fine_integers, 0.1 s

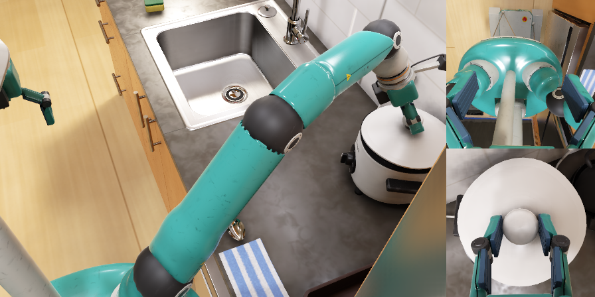R 162 -791 204, -23 -46 -86, -93 35 7, 42. L 302 -38 344, 0 0 -100, 0 -100 0, 96. Camera -293 -171 906, 59 -24 -77, -38 -93 0
16200,-79086,20406,15262,-21554,3433,4248,30154,-3815,34444,31394,0,-17,9600

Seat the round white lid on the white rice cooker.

16165,-78740,20292,15037,-21473,4054,2899,30169,-3782,34440,31391,1,-15,9600
